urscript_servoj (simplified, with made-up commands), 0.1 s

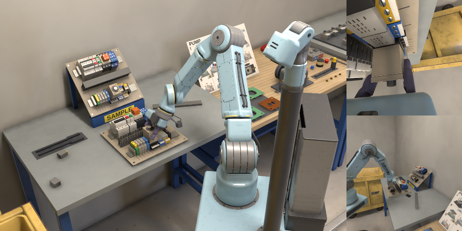R joints 81 39 45 127 16 28 -118, 413 -213 79, 41 41 -82, -72 70 -1, 50. Torso joints 528. Base. Camera 60 1122 1089, 16 -82 -55, -98 -18 -3
servoj([1.4149, 0.6763, 0.7798, 2.2117, 0.2721, 0.4897, -2.0520])
rq_move(80)
set_torso([0.528])
set_base([0.000, 0.000, 0.0000])

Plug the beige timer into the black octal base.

servoj([1.4067, 0.6696, 0.7703, 2.2093, 0.2662, 0.4958, -2.0460])
rq_move(28)
set_base([0.000, 0.000, -0.0001])
